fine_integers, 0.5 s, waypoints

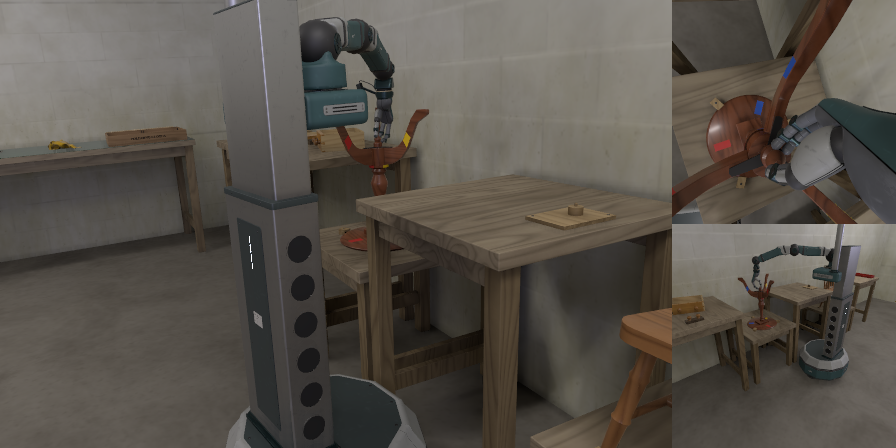R 562 430 948, -54 -22 -81, 75 32 -59, 21, tips 14 30 125, 24 64 126, 7 69 125. Base. Camera -637 -1131 1154, 52 81 -26, 83 -55 -6
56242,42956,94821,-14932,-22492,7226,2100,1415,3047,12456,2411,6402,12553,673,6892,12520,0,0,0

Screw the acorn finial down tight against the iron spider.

56175,42372,94717,-22606,-11571,3916,589,1696,4713,11960,2309,5783,12355,569,6218,12335,-5,0,4
